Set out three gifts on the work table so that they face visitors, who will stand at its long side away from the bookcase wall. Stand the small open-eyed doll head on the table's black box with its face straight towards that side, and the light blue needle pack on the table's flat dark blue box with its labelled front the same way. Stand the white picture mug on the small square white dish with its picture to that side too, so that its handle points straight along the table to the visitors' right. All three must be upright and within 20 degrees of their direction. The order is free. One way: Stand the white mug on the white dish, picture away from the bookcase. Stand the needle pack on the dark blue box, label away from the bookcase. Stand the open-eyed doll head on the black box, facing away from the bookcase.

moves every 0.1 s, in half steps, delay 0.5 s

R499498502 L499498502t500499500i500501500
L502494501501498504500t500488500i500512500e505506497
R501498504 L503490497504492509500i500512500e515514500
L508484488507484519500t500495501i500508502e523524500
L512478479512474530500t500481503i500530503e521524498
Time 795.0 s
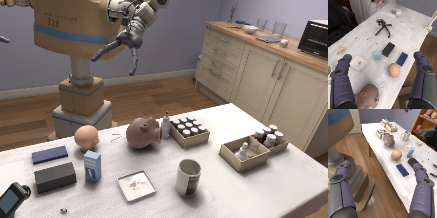C530 R350579477591541501504493400126t500426646i500574647e275555531 L466574441463559429409493541126t500575646i500426647e518495526

L517472469519464545500t500500499i500501499
L522466460524454556500
L525464457526448563500t500501499i500500499
L526464458527446568500t500502499i500494498
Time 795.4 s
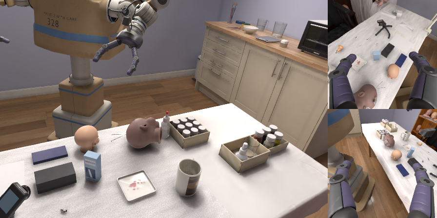C530 R350579477591541501504493400126t500426646i500574647e275555531 L467572440463559428408485535110t500564647i500437647e521498527

L528466458528446570500
L530468459528446570500i500493499
L532472459526446570500t500501500e500508484
L532474459526444570500e503510482
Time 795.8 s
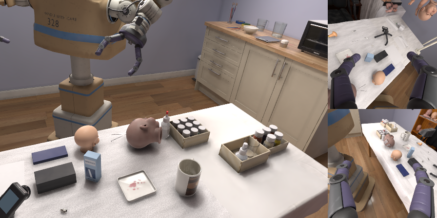C530 R350579477591541501504493400126t500426646i500574647e275555531 L471566431464556426416446501102t500561646i500443647e523499526

L533478464526446570500e507516481
L534482466527446574500e512520480
L538488467525446574500
L538492469526446572500
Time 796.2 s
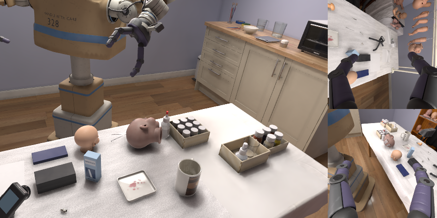C530 R350579477591541501504493400126t500426646i500574647e275555531 L478560421465553423461417460107t500562646i500439647e524501524

L539498472526448572500
L541502474525446574500
L540508476526448572500
L541512478525446574500
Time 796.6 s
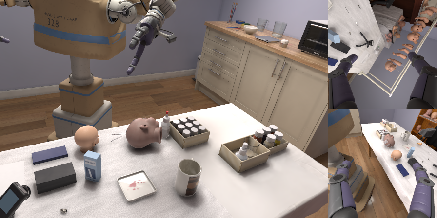C530 R350579477591541501504493400126t500426646i500574647e275555531 L487556412469552420534427440107t500562646i500438647e527506521

L543518481523446573500
L542522483523446573500
L543526487523446573500
L543532489522446570500e510538486
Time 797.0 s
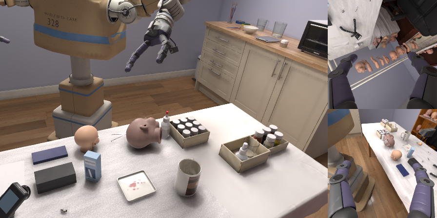C530 R350579477591541501504493400126t500426646i500574647e275555531 L495558406473552419579465450107t500562646i500438647e530513517

L544536492521446572500
L543542493521446572500
L542548497521446572500e507544490
L543550502522446570500
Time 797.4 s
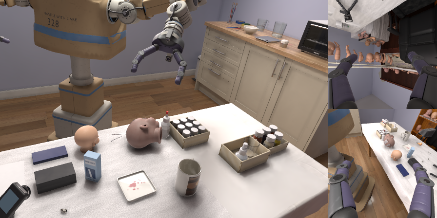C530 R350579477591541501504493400126t500426646i500574647e275555531 L504563402477553418597521486107t500562646i500438647e533522514

L542554506522444570500
L542560507520444570500
L541566509520442570500
L540568513520442570500
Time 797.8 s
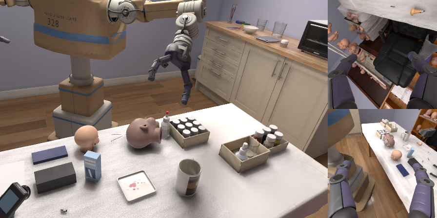C530 R350579477591541501504493400126t500426646i500574647e275555531 L514573399480554418569566528107t500562646i500438647e536532512

L537570517520444570500
L536572519518444569500
L535574522518442567500
L532580526520440568500
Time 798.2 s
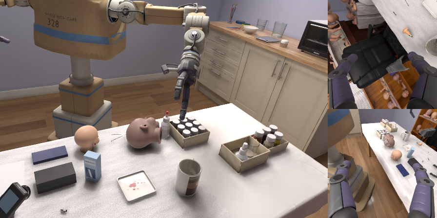C530 R350579477591541501504493400126t500426646i500574647e275555531 L524588400485559420501581559107t500562646i500438647e537542512

L530582525518440567500
L530580527517442565500
L526570526515448556500
L519556522512456545500
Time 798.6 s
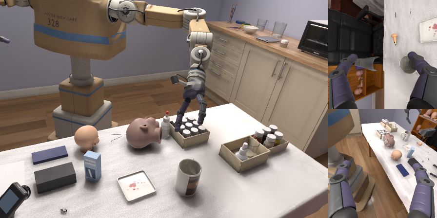C530 R350579477591541501504493400126t500426646i500574647e275555531 L533605403487563423439556556107t500562646i500438647e537544512

L510540517510468532500e497534497
L504526514507480521500e497540503
L505512512503490511500e498532506
L504500507501496504500
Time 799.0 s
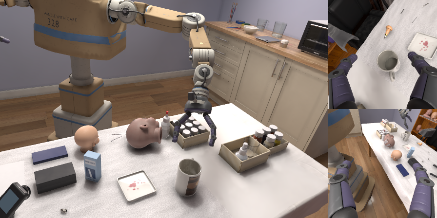C530 R350579477591541501504493400126t500426646i500574647e275555531 L539622408488567427405515529107t500562646i500438647e537551511

hold
hold
hold
hold
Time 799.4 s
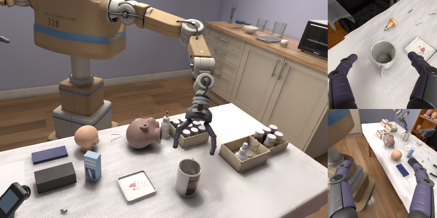C530 R350579477591541501504493400126t500426646i500574647e275555531 L540628409488568428401500516107t500562646i500438647e536557511

L498504501t500493500i500505500
L495518496
L491536489t500495500i500505500
L488548482i500505500
L488556478
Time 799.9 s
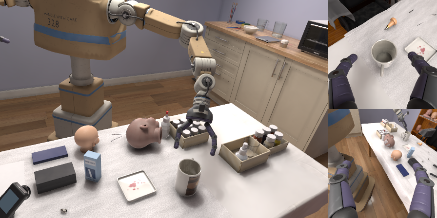C530 R350579477591541501504493400126t500426646i500574647e275555531 L541628409488568428401500516107t500562646i500438647e536558511

L490556476t500499500
L493544481i500505500
L493532488499500498500t500490500i500517500
L495518495t500497500i500506500
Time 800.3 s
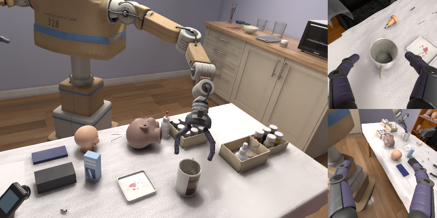C530 R350579477591541501504493400126t500426646i500574647e275555531 L539637406488568428401500516094t500556646i500445647e532567508

L499508498t500501500i500495500
L498502501i500491500
L497498503i500493500
Li500498500
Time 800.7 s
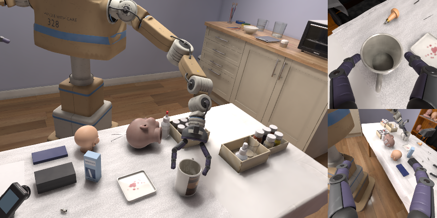C530 R350579476591541501504493400126t500426646i500574647e275555531 L538647401488568428401500517080t500550646i500453647e525576500

hold
hold
hold
L498494506
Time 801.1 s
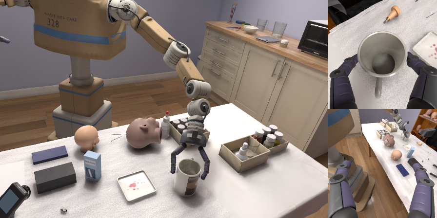C530 R350579477591541501504493400126t500426646i500574647e275555531 L538648401488568428401500516091t500553646i500446647e523577498

L498492508
L498492508
hold
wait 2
L497494503t500494500i500504500
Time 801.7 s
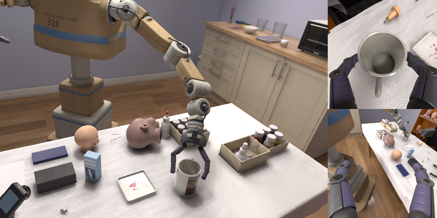C530 R350579477591541501504493400126t500426646i500574647e275555531 L538648401488568428401501516091t500553646i500446647e524577499

hold
Li500504500
Lt500499500i500504500
Li500504500
Lt500504500i500504500
Li500505500
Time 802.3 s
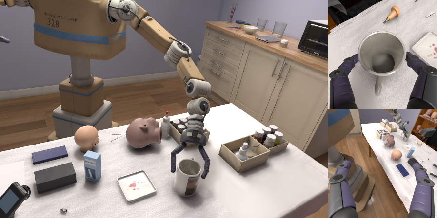C530 R350579477591541501504493400126t500426646i500574647e275555531 L538647401488568428401500516084t500549646i500449647e524577499

hold
Lt500495500i500505500
Lt500488500i500513499
Lt500482499i500523497
Lt500483498i500526496
L497494503t500482498i500527496
L497490503500498500500i500528496
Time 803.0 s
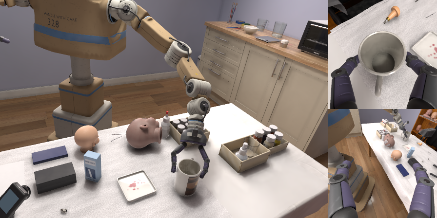C530 R350579477591541501504493400126t500426646i500574647e275555531 L538647401488568428401501516078t500549646i500454647e524577499

L495486503500492500500
L495484503500484500500
L495484503500476500500
L493486502500468500500
L493488502498462499500e493530519
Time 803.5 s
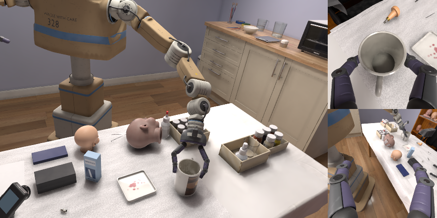C530 R350579477591541501504493400126t500426646i500574647e275555531 L538647401488568428401500516074t500546646i500456647e524576500

L495490503498462499500e482544514
L497492503500462500500e476546506
L493492502500462500500e469546498
L493494502500462500500e460548493
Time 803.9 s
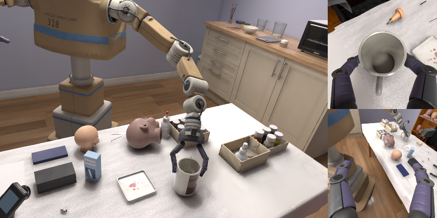C530 R350579477591541501504493400126t500426646i500574647e275555532 L537646401501569427400500499073t500546646i500456647e527577504

L496492501498462499500e453546489
L494492500498460499500e449542483
L494492500501460498500e446536477
L494494500501462498500e448528469
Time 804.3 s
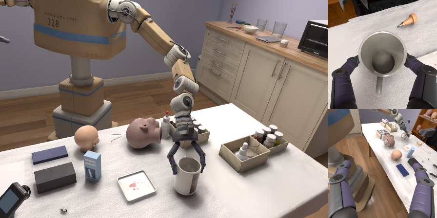C530 R350579477591541501504493400126t500426646i500574647e275556531 L537645401522568430404500471073t500546646i500456647e522587507

L494492500500462500500e450518463
L496492501498462499500e456504458
L496492501499466498500
L496492501501472498500
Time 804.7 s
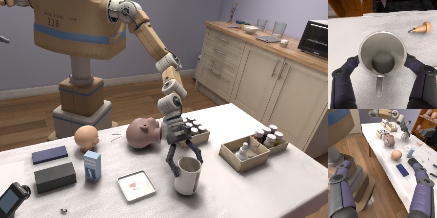C530 R350579477591541501504493400126t500426646i500574647e275555531 L537644401538568438415500447073t500546646i500456647e512595504

L496492501501482498500
L498492501499490498500
hold
hold
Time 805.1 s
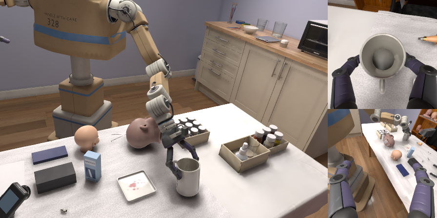C530 R350579476591541501504493400126t500426646i500574647e275555531 L536644401554569451433500426073t500546646i500456647e503597497

hold
hold
hold
L498494501
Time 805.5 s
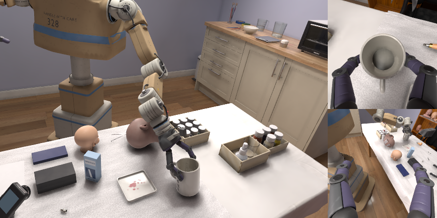C530 R350579476591541501504493400126t500426646i500574647e275555532 L536644401560568458442501418073t500546646i500456647e501596493

hold
L498494501
hold
hold
L502496501503500505500
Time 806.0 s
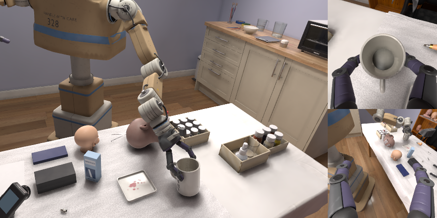C530 R350579477591541501504493400126t500426646i500574647e275555532 L536644401560568458442501418073t500546646i500456647e501596493

L506496500506500508500
L509496496509500511500
L512496495510500515500
L510498494510500515500
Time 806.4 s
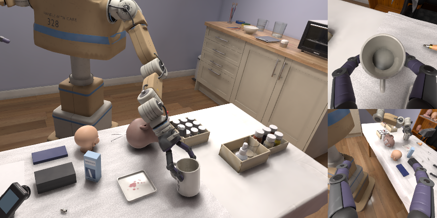C530 R350579477591541501504493400126t500426646i500574647e275555532 L536644400560568458442501418073t500546646i500456647e501596493

L507500496510500515500
L505500497507500510500
L502498501504500507500
hold
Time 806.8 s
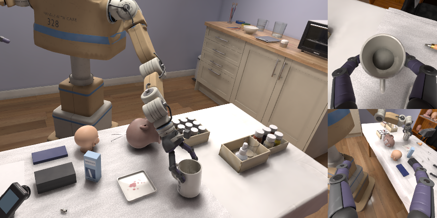C530 R350579476591541501504493400126t500426646i500574647e275555532 L538645399554575463442501418073t500546646i500457647e499593489

hold
L499498504t500487499i500520497
L497496503t500495500i500507500
L496494505t500501500i500499500
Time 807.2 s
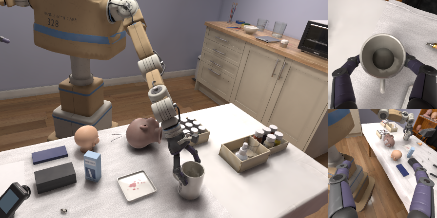C530 R350579477591541501504493400126t500426646i500574647e275555532 L540646398547582467442501418073t500546646i500456647e497588483

L498492506t500503500i500497500
L496486505t500505500i500495500
L494476507500500500500t500516500i500483500
L489456511t500513500i500486500
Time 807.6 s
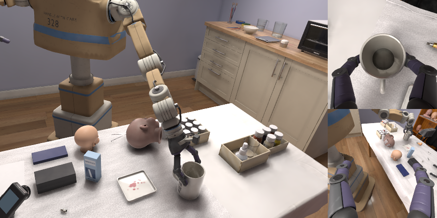C530 R350579477591541501504493400126t500426646i500574647e275555532 L540646398547582467442501418074t500546646i500456647e497587483

L483438516t500507499
L478422519
L476418518t500499500
L482434514
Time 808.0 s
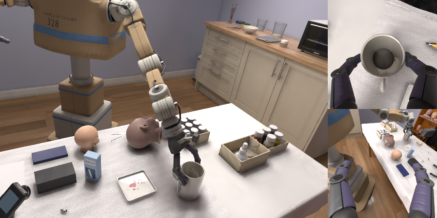C530 R350579477591541501504493400126t500426646i500574647e275555532 L539643398547582468442501418097t500558647i500445647e498588484

L489456509
L494476507
hold
hold
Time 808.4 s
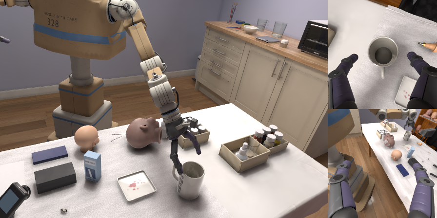C530 R350579477591541501504493400126t500426646i500574647e275555531 L535627401547582467442500418105t500561646i500440647e500591488

hold
L499490502502504501500t500501500i500499500
L501480502502510501500
L501468504501520502500
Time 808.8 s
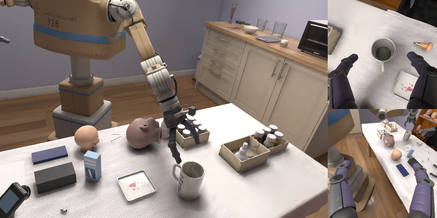C530 R350579477591541501504493400126t500426646i500574647e275555531 L534623402547582468442501418105t500561646i500440647e500591488

L503460505503528503500
L505454505503534503500
L507452504503536503500
L513464504505536504500
L520478503506534502500
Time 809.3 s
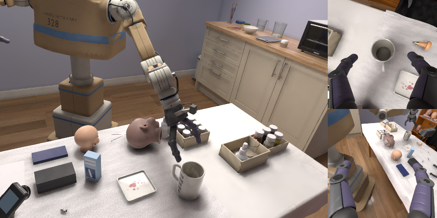C530 R350579477591541501504493400126t500426646i500574647e275555531 L534619402542583464434501425106t500562646i500439647e500591488

L519502505504534501500
L517522507503534503500e507490496
L511536505503536503500
L507542504503536503500
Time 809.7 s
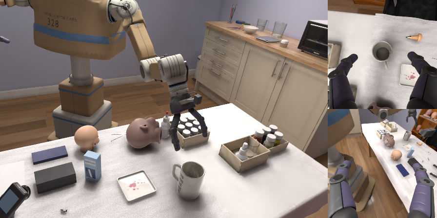C530 R350579477591541501504493400126t500426646i500574647e275555531 L536611402530585457416502445106t500562646i500439647e498590486

L503542503503534503500
L503536503503530503500
L501524502504522501500
L499514504502512501500
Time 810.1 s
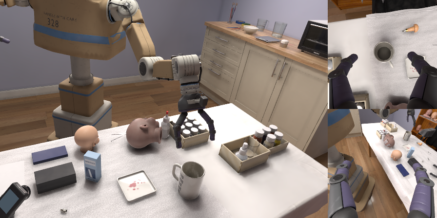C530 R350579477591541501504493400126t500426646i500574647e275555531 L539618403516587454405501469106t500562646i500439647e499588485

L499504504500506500500
L499498504
hold
hold
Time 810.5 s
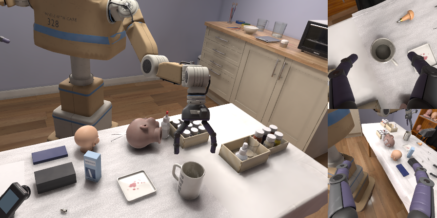C530 R350579477591541501504493400126t500426646i500574647e275555531 L540625402506589454401500488106t500562646i500439647e502586484

L498506501t500495500i500504500
L497520497500498500500
L498540493t500495500i500504500
L499554489498498501500i500504500
L501560488i500504500
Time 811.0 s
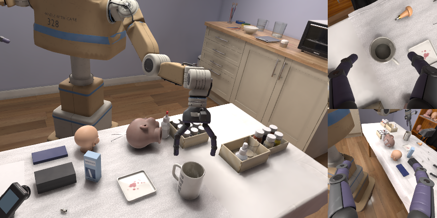C530 R350579477591541501504493400126t500426646i500574647e275555531 L540626402505588454401500490106t500562646i500439647e503585485

L501560488t500498500
L501548490t500501500i500503500
L500534494t500494501i500511501
L499520498t500498500i500505500
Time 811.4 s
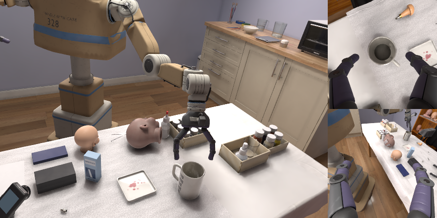C530 R350579477591541501504493400126t500426646i500574647e275555531 L539633401505589454401500489097t500557646i500443647e504585485

L498510501501500498500t500499500i500498500
hold
hold
hold
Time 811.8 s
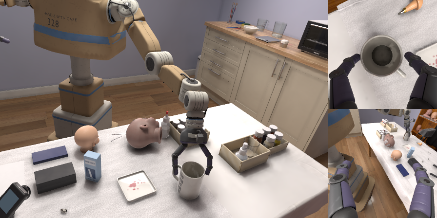C530 R350579476591541501504493400126t500426646i500574647e275555532 L540645398505588453401499489092t500556646i500447647e505580483

hold
hold
hold
L496494505
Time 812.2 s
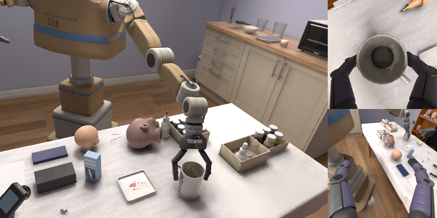C530 R350579477591541501504493400126t500426646i500574647e275555532 L540648397505588453401500489089t500554646i500448647e505578481

hold
hold
Lt500495500i500504500
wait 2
Li500504500
L496494505t500499500i500504500
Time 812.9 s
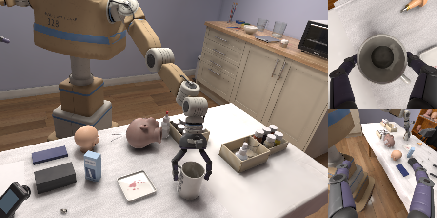C530 R350579477591541501504493400126t500426646i500574647e275555531 L540648397505588453401500488089t500553646i500448647e505578481

Lt500499500i500504500
Lt500497500i500504500
Lt500497500i500499500
Lt500497500
Lt500496500i500509500
Lt500482498i500530496
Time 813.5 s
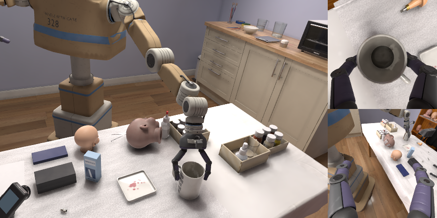C530 R350579477591541501504493400126t500426646i500574647e275555531 L540648397505588453401500488078t500548646i500453647e505578482

Lt500470494i500547487
Lt500466492i500549484
L496488505t500463491i500551483
L495482505500498500500
L491470504498492499500t500464491
L484462506498484499500
L472462505500476500500
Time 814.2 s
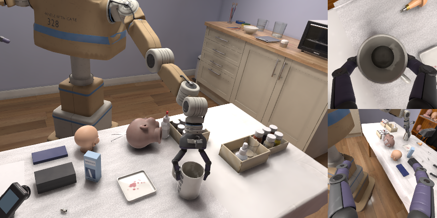C530 R350579477591541501504493400126t500426646i500574647e275555532 L540648397505588454401500489072t500545646i500456647e505578482

L460468503500468500500
L451476503500464500500
L445484503500464500500
L443490503500462500500
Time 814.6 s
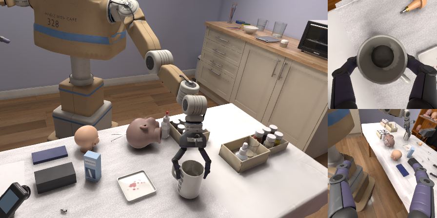C530 R350579476591541501504493400126t500426646i500574647e274555532 L539644397508588454402500483072t500544646i500456647e503585484

L441494502498462499500
L441494502498462499500
L441494502500462500500
L443494503500462500500
